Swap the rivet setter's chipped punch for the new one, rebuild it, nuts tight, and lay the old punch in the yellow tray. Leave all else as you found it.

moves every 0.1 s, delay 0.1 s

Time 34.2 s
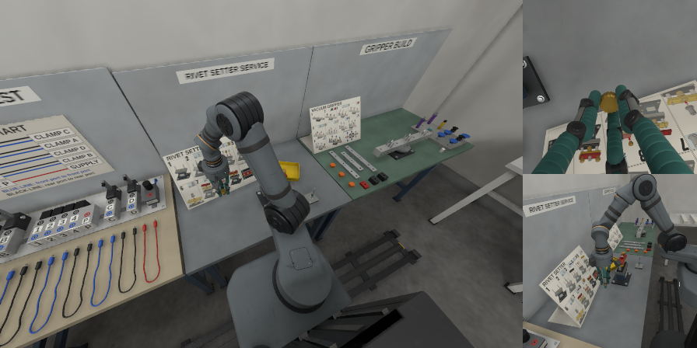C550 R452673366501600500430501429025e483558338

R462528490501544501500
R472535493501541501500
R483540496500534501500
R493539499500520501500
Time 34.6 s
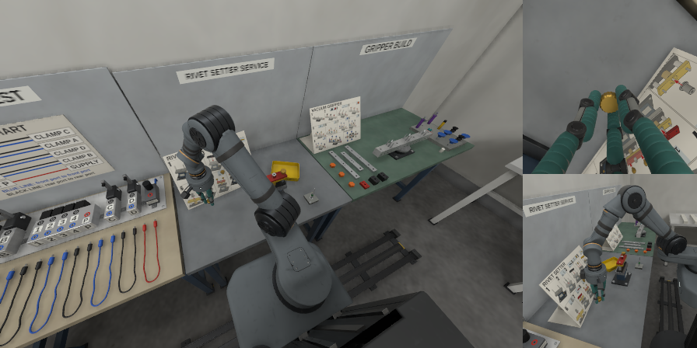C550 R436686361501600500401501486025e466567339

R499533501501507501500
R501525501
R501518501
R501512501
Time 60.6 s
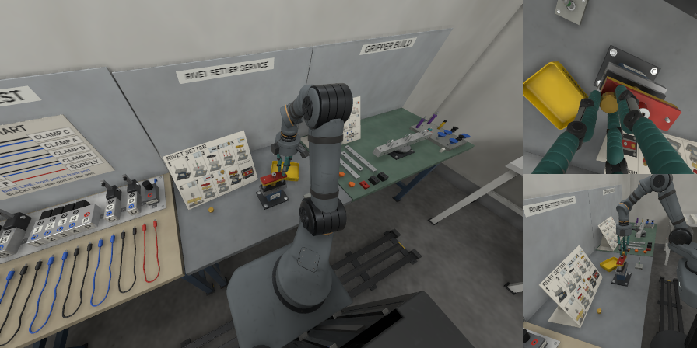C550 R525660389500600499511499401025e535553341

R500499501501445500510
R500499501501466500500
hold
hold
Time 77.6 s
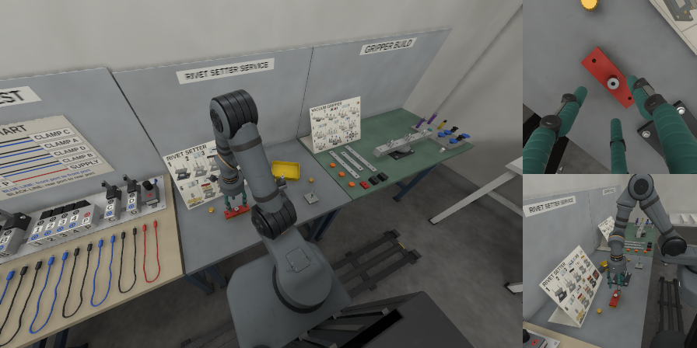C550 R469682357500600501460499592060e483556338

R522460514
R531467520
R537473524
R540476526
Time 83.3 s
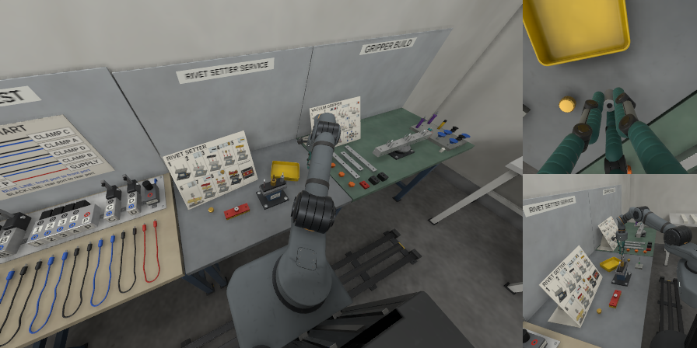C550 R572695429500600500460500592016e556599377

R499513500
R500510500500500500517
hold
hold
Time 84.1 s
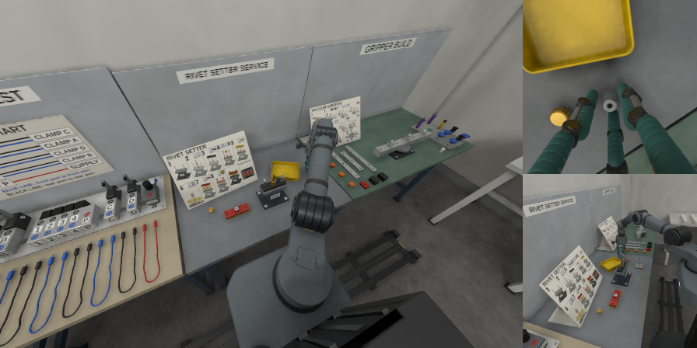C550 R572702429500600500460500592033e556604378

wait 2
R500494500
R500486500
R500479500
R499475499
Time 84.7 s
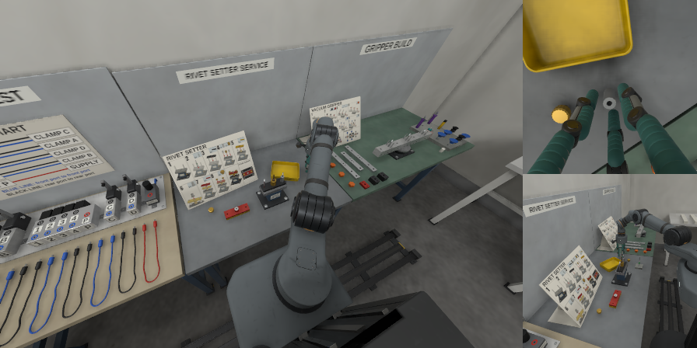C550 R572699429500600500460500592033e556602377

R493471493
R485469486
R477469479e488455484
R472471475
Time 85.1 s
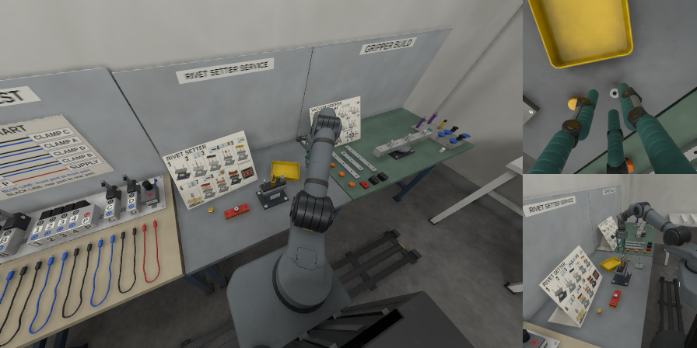C550 R568687427500600501460499592033e553589374

R471472473
R470472473
R469472473
R470472473
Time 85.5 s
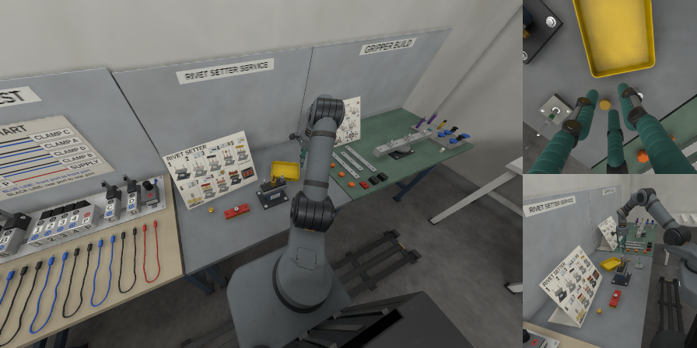C550 R558676417500600501460499592033e545570365

R471472473
R470472473
R470472473
R470473473
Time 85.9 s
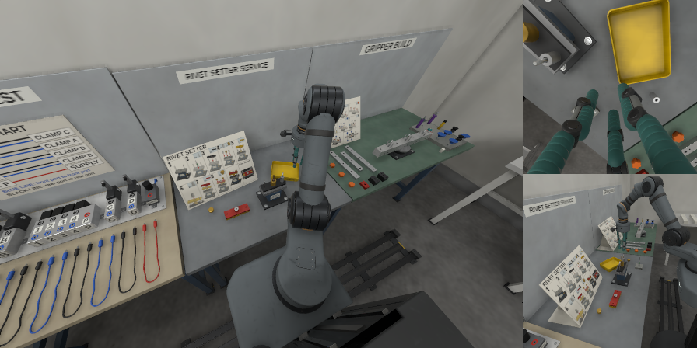C550 R543662404500600501460499592033e536558352

R469474473
R470479474
R476500479
R483522486
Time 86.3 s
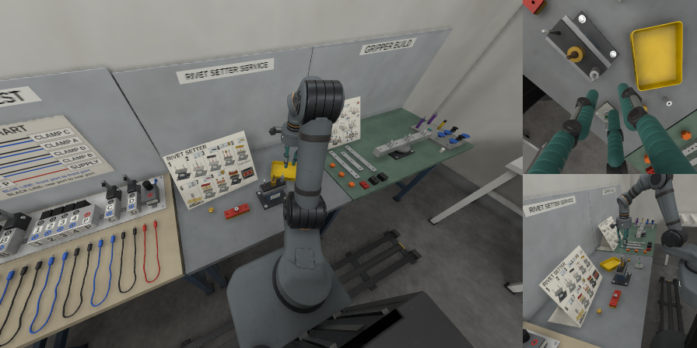C550 R530650392500600501460499592033e529550339

R492533494
R498534499
R500531500
R500527500
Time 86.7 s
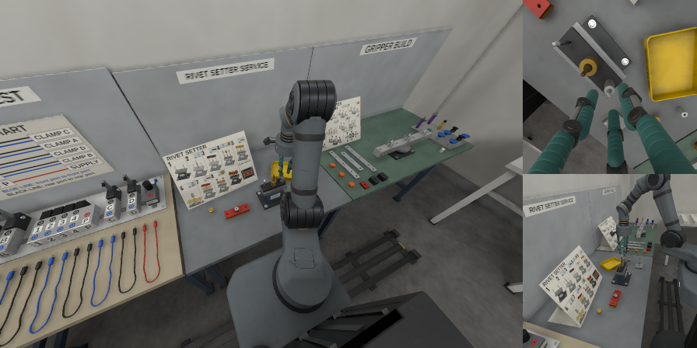C550 R525663388500600500460500592033e526551342

R500521500
R500514501
R500507500
hold
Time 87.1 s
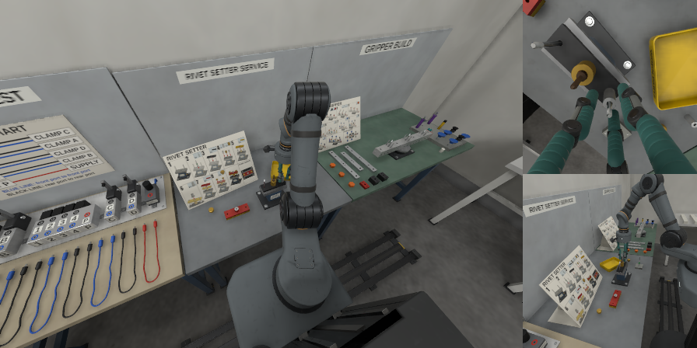C550 R525672388500600500460500592033e526555349

hold
R500499500500500500476
hold
hold
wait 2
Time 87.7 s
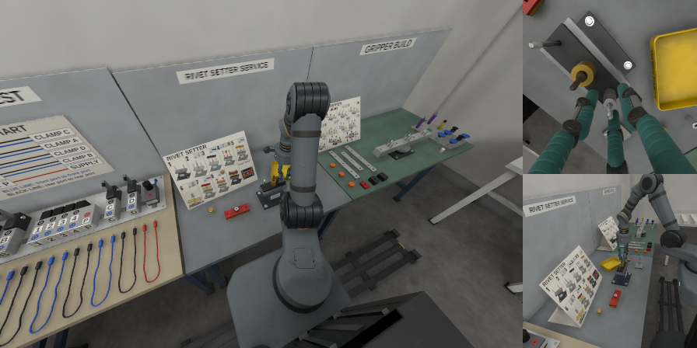C550 R525673388500600500460500592033e526555349

hold
hold
hold
hold
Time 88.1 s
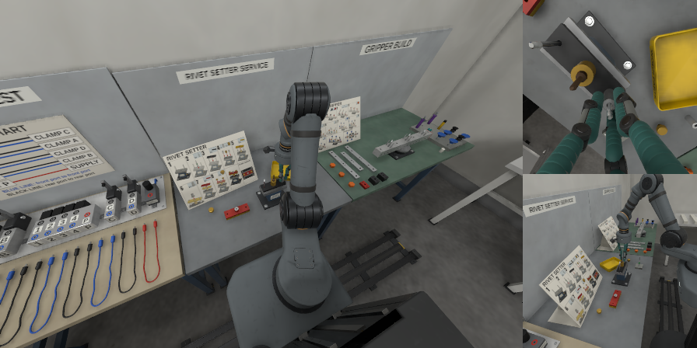C550 R525673388500600500460500592017e526555349

hold
hold
hold
hold
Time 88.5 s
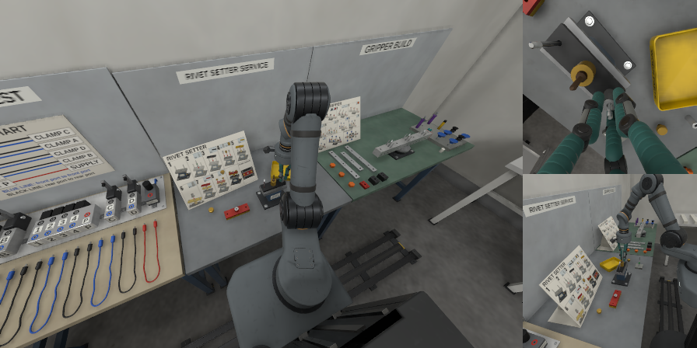C550 R525673388500600500460500592016e526555349

hold
R500489500
R500478500
R500471500
R500468499500500500500
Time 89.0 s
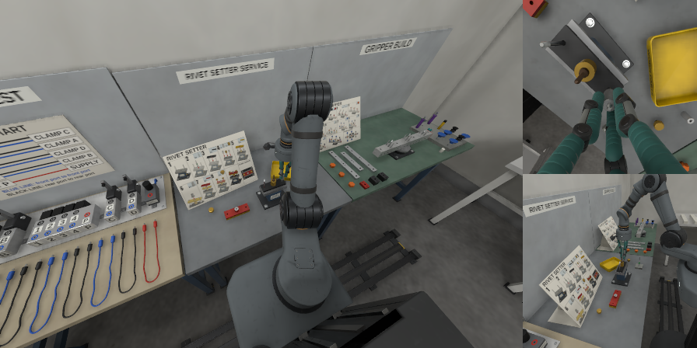C550 R525666388500600500460500592016e526553346

R500467500
R502469501
R516481503e512499494
R531497506e520503504
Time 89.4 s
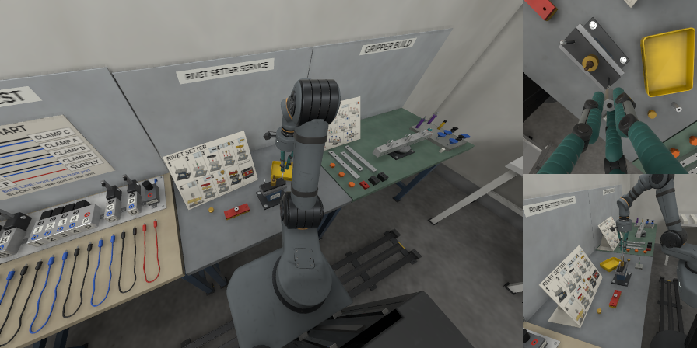C550 R526652389500600501460499592016e527549338

R543511508
R548519509
R548522510
R549522510
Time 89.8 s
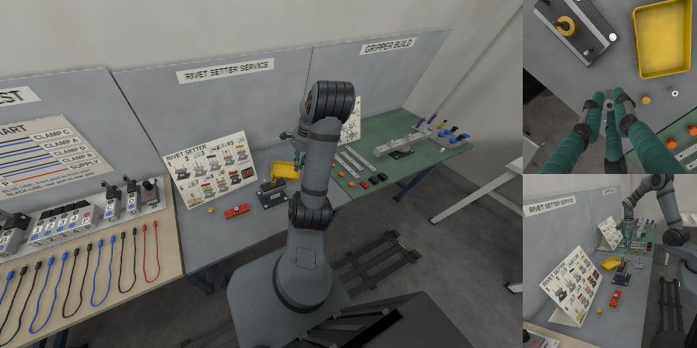C550 R545658392499600499460500592016e536552342

R550522509
R549522509
R548522509501500499500
R548523510
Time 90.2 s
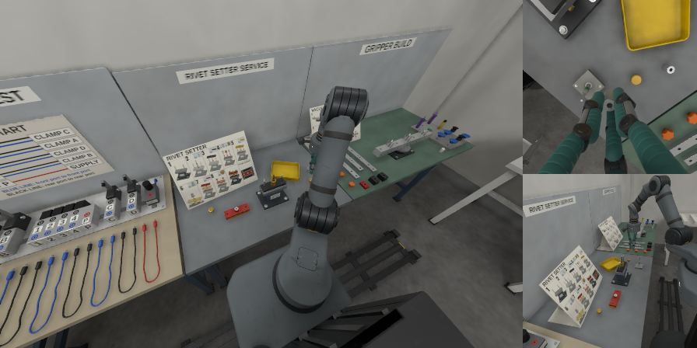C550 R566668396499600499460500592016e550558350

R547526509
R543530508
R530536506
R517541504
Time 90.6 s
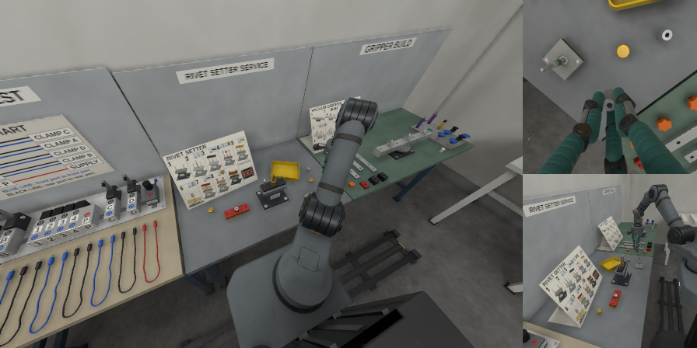C550 R586680399499600499460500592016e564569357

R507539502
R501533502
R499525501
R499518500
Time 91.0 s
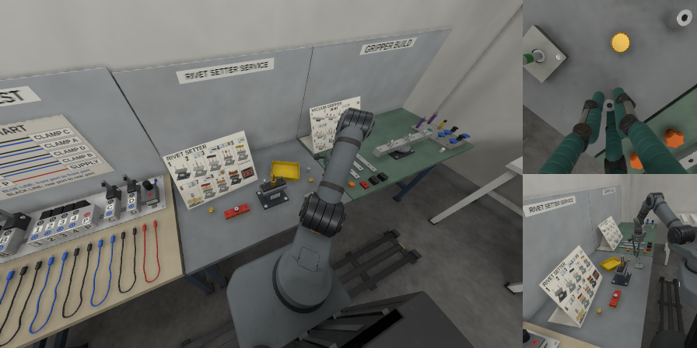C550 R589697400500600500460500592016e570580363

R500512500
R500509500500500500517
R500505500
hold
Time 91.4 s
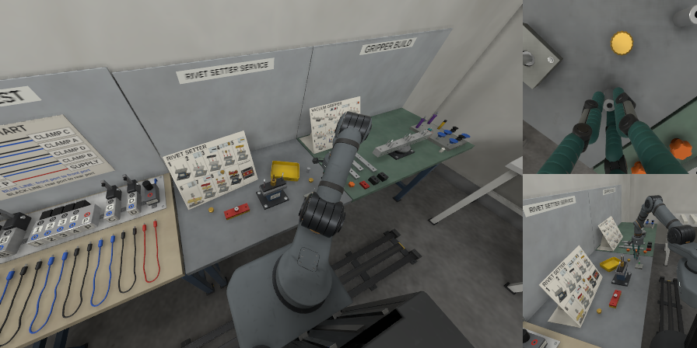C550 R589702400500600500460500592018e570584365

hold
hold
hold
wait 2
R500494500
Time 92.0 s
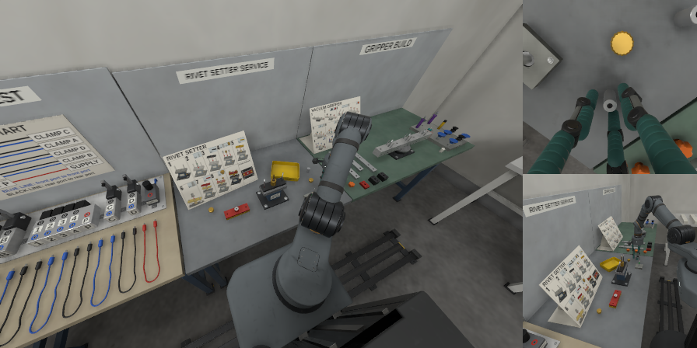C550 R589702400500600500460500592033e570584365

R500486500
R499479500
R498475499500500500510
R489472497
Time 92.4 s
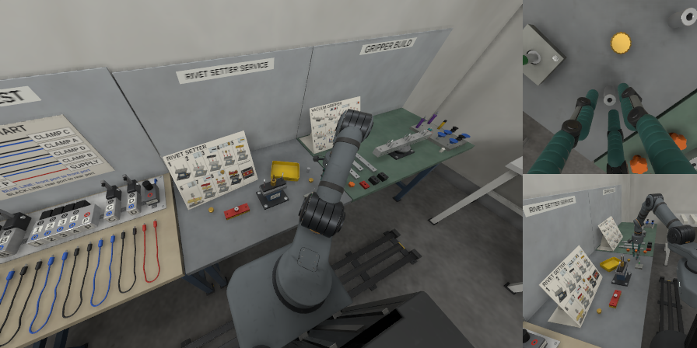C550 R589697400500600500460500592033e569580363

R478471495
R467472493
R460474491
R458475491
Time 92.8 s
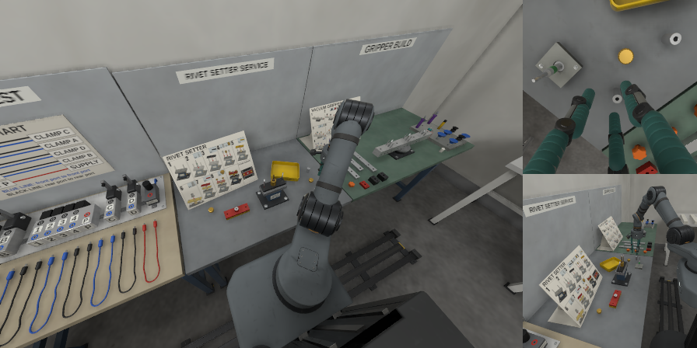C550 R580684398500600501460499592043e562569358

R458476491
R457476490
R457476490e474482483
R457476490
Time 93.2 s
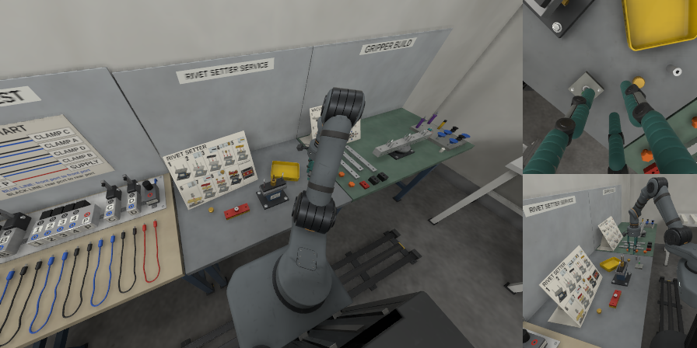C550 R562673394500600501460499592043e548559352

R459476490
R458476490
R457475491
R458475490
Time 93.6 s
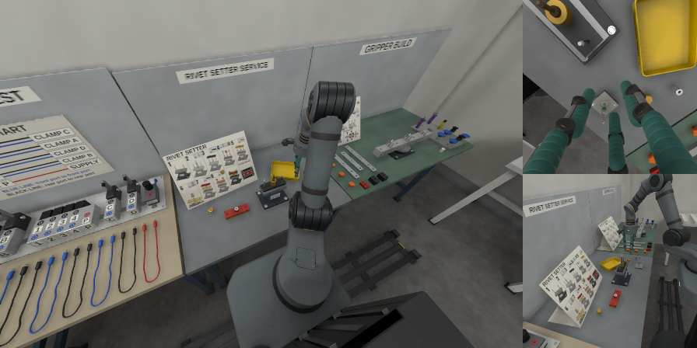C550 R543662390500600501460499592043e536552343

R458476490
R457478490
R458484491
R467504493
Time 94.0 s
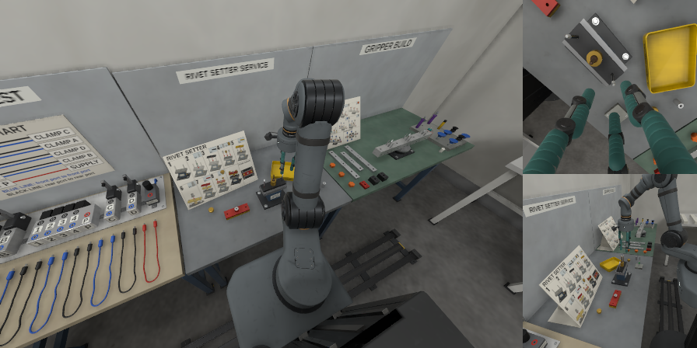C550 R524651386501600501460499592043e526548334

R478524496
R490535498
R497536500
R500534500
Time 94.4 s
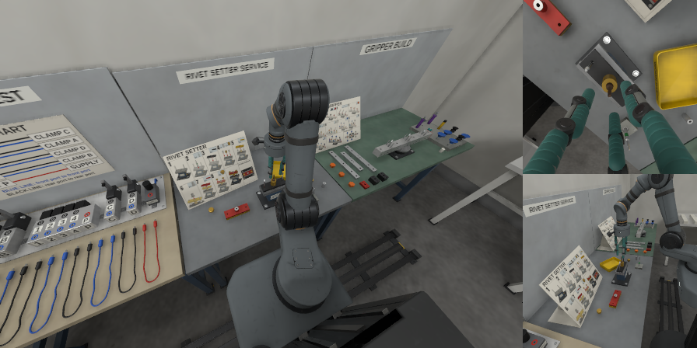C550 R514659383501600500460500592043e520549337

R501531500
R501524501
R500516500
R500508500
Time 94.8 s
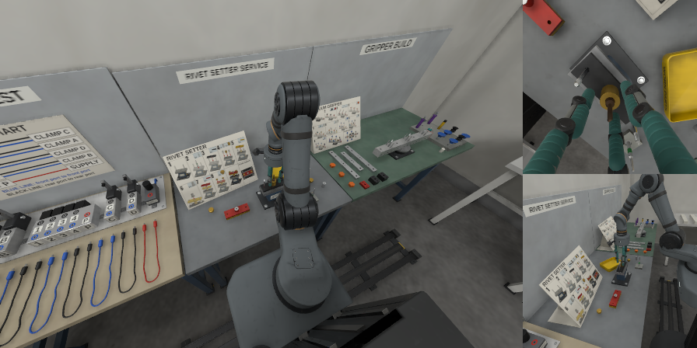C550 R514672384500600500460501592043e518553346

hold
hold
R501500500500500500474
hold
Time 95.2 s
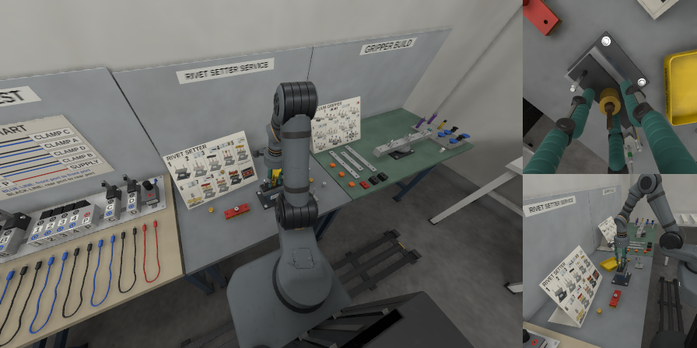C550 R514674384500600500460500592043e518554347

R500500500
hold
hold
hold
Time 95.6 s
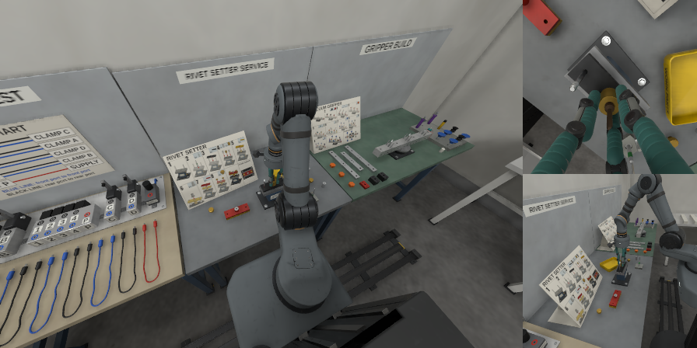C550 R514674384500600500460500592026e518554347

hold
hold
hold
hold
R500489500
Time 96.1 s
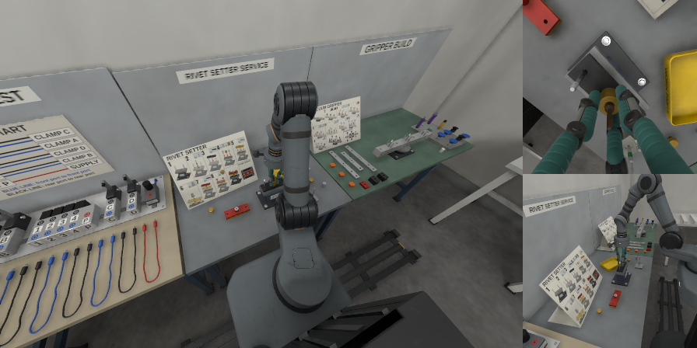C550 R514674384500600500460500592026e518554347

R500477500
R500470499
R500467499
R500466500
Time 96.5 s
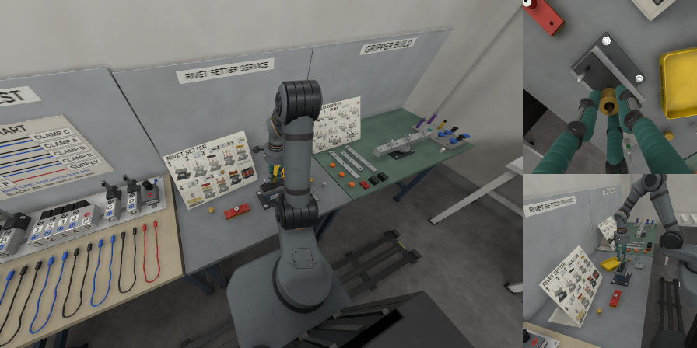C550 R514666384500600500460500592026e519551341

R502467501
R509467504
R517470508
R529489515
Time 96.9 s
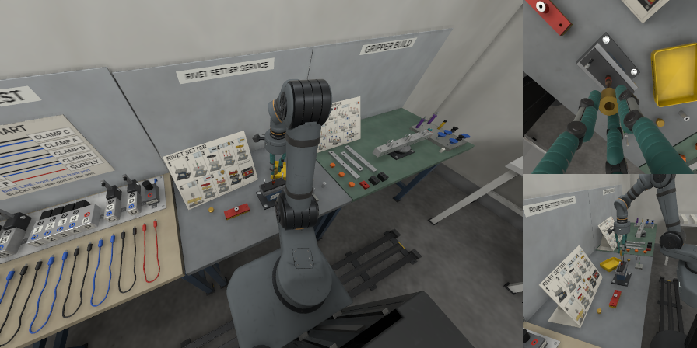C550 R516651384500600500460500592026e521548333

R539511520
R543523523
R543524522
R542524521
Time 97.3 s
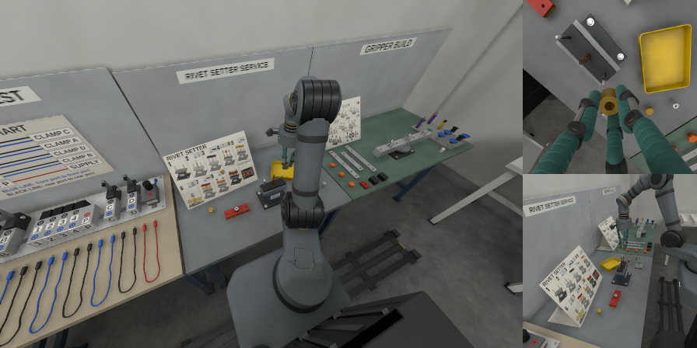C550 R530653392500600499460501592026e529550340

R542524521
R542525521
R543525522
R543524522
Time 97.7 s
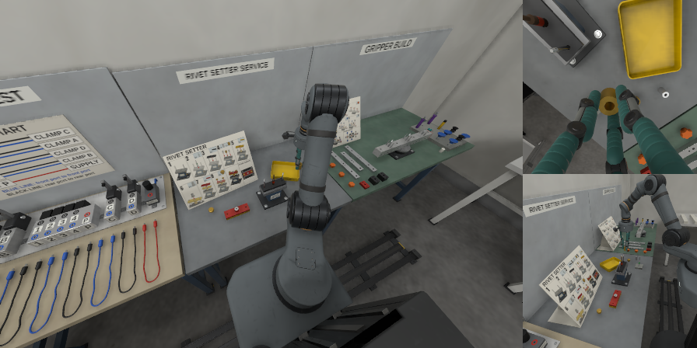C550 R549663401500600499460501592026e540558352

R542524521
R542525521
R543525521
R543524522
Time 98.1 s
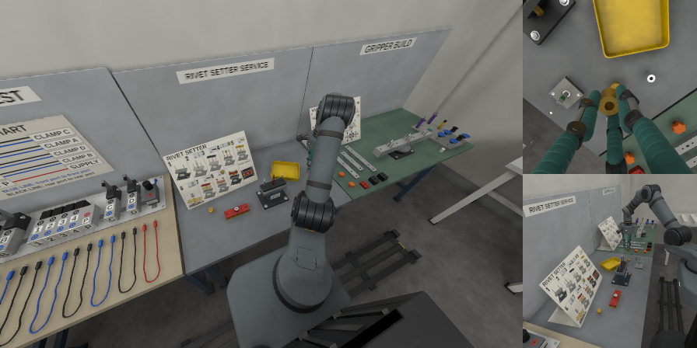C550 R567674410500600499460501592026e552570362

R541525521
R535529518
R526532514
R514533508
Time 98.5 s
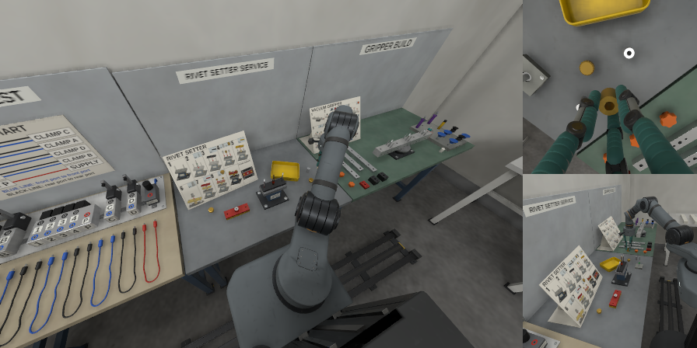C550 R583684417499600499460501592026e564587370

R504531504
R500525501
R499518501
R500513500
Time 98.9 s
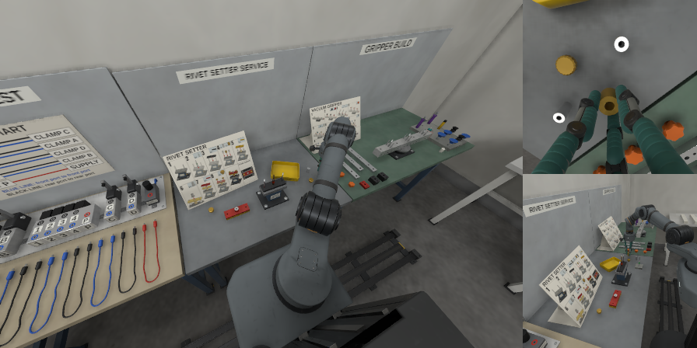C550 R588699420500600500460500592026e567598373

R500510500500500500517
hold
hold
R499500500
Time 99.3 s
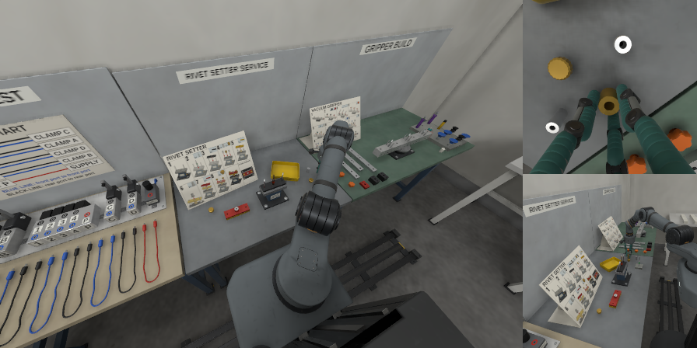C550 R588704420500600500460500592032e567601373

hold
R500501500
hold
hold
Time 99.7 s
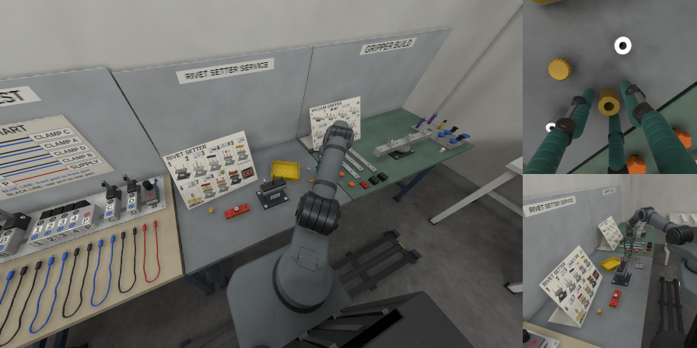C550 R588704420500600500460500592043e567601373

hold
R500492500
R500483500
R500475500
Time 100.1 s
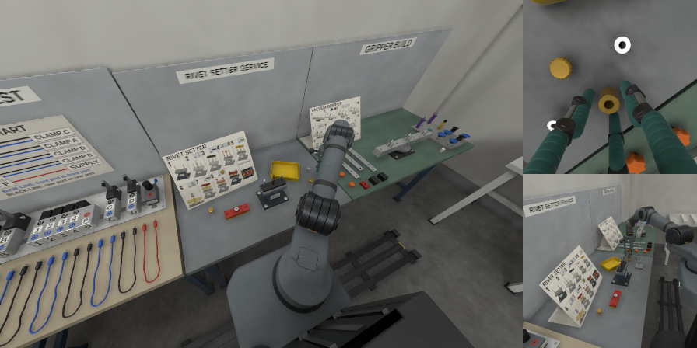C550 R588701420500600500460500592043e567600373

R499470499500500500533
R495463497
R488459493
R476462487
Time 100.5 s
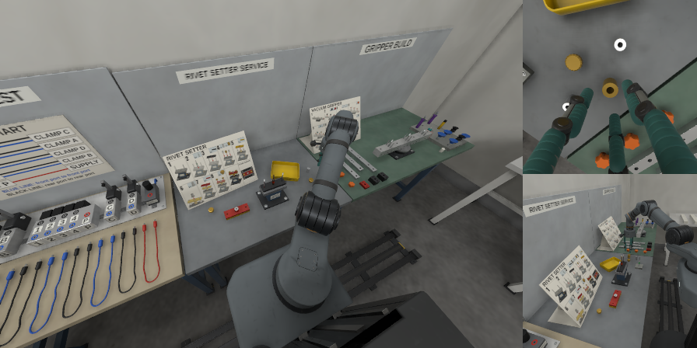C550 R587687419500600501460499592051e565590370

R466467481e480459483
R459473478
R457477476
R455479476
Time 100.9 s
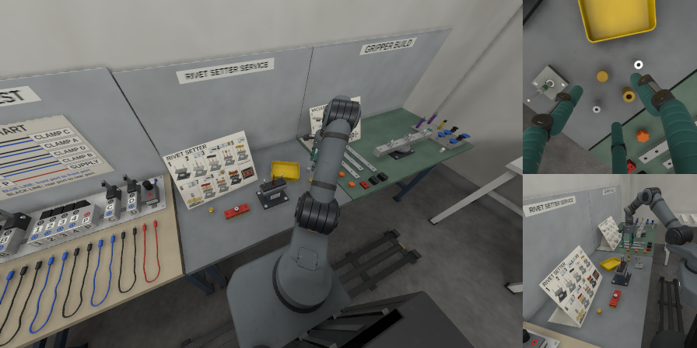C550 R572673412501600501460499592076e556572363

R455479476
R456479476
R456479476
R456479476
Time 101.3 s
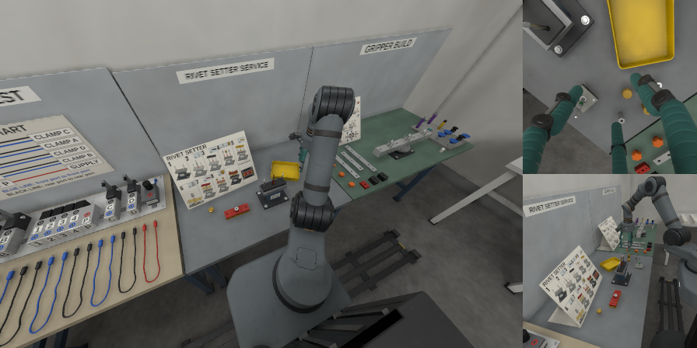C550 R552663401501600501460499592076e543559353

R455479476
R455478476
R455479476
R455481476
